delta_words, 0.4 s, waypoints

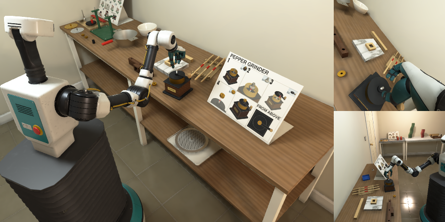R -4 716 1245, 0 100 0, 45 0 89, 38, tips 15 20 125, 24 73 125, 6 73 126, -10 40 66, -22 39 59. Base. Camera 909, -5 65 76, 100 7 0

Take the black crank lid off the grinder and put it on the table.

R right 6 down 59 near 3 tipaway 0 open 1t500500500i500500500m500500500r500500500l500500500 B500500500
